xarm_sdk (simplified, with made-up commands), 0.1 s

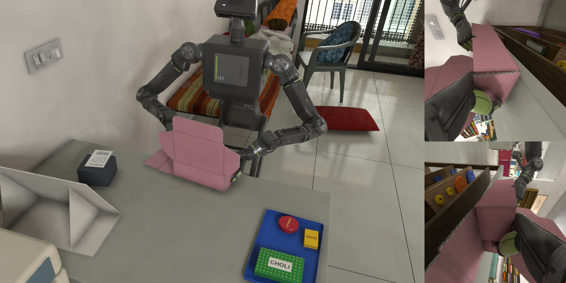R 491 -92 817, 82 8 -57, -1 99 12, 0, tips 13 44 121, 17 55 125, 7 45 63, -10 43 56, -22 42 51. L 524 130 813, 77 -8 -63, 6 100 -5, 6, tips 16 -37 124, 20 -56 125, 4 -58 124, -12 -59 122, -27 -60 110. Base. Camera 1591 383 1703, -80 -25 -55, -31 95 3
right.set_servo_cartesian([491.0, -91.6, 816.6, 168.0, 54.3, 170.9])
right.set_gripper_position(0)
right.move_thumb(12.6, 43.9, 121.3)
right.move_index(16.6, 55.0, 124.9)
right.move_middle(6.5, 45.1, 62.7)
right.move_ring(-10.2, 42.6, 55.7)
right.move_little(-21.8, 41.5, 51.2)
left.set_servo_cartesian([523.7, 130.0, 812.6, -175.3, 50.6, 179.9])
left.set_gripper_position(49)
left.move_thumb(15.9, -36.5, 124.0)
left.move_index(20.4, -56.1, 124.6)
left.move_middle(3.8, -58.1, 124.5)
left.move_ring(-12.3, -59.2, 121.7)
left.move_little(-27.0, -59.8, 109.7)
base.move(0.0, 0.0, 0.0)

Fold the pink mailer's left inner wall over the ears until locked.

right.set_servo_cartesian([491.7, -90.8, 814.9, 168.6, 54.2, 171.5])
right.move_thumb(16.0, 69.8, 107.3)
right.move_index(22.5, 23.2, 106.4)
right.move_middle(6.5, 45.0, 62.6)
right.move_ring(-10.5, 42.1, 56.2)
right.move_little(-21.3, 41.3, 51.4)
left.set_servo_cartesian([523.8, 131.6, 796.0, -175.4, 53.1, 179.3])
left.set_gripper_position(0)
left.move_thumb(16.4, -49.1, 120.0)
left.move_index(20.4, -52.5, 123.5)
left.move_middle(3.8, -57.0, 124.4)
left.move_ring(-12.1, -56.2, 120.7)
left.move_little(-27.2, -57.8, 109.3)
base.move(0.1, 0.1, 0.0)
